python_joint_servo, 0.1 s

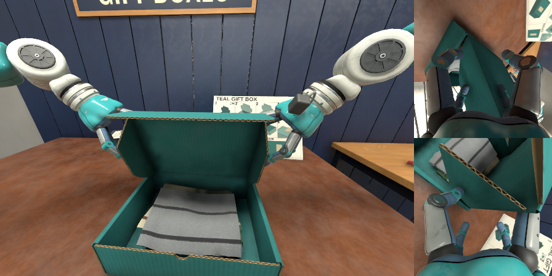R joints 87 63 -98 114 98 -26 61, 456 -120 194, 20 61 -77, 98 -8 20, 86, tips 0 -50 123, 50 0 123, 0 50 123, -49 0 123. L joints 56 61 -56 102 102 -56 -145, 481 169 193, 11 -63 -77, 98 -6 19, 86, tips 0 49 123, 50 0 123, 0 -50 123, -50 0 123. Torso joints 499. Base. Head 0 22. Camera 169 0 330, 93 0 -37, 0 -100 0
right.servo_j([1.516, 1.107, -1.702, 1.982, 1.709, -0.459, 1.065])
right.gripper.move(0.086)
right.move_thumb(0.000, -0.050, 0.123)
right.move_index(0.050, 0.000, 0.123)
right.move_middle(0.000, 0.050, 0.123)
right.move_ring(-0.049, 0.000, 0.123)
left.servo_j([0.974, 1.060, -0.970, 1.774, 1.781, -0.982, -2.537])
left.gripper.move(0.086)
left.move_thumb(0.000, 0.049, 0.123)
left.move_index(0.050, 0.000, 0.123)
left.move_middle(0.000, -0.050, 0.123)
left.move_ring(-0.050, 0.000, 0.123)
torso.move(0.499)
base.move(0.000, 0.000, 0.000)
head.move(0.001, 0.383)

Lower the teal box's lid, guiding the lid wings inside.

right.servo_j([1.551, 1.110, -1.761, 2.032, 1.534, -0.405, 1.213])
right.move_index(0.049, 0.000, 0.123)
right.move_ring(-0.050, 0.000, 0.123)
left.servo_j([0.952, 1.083, -0.970, 1.831, 1.728, -0.933, -2.521])
left.move_ring(-0.049, 0.000, 0.123)
torso.move(0.498)
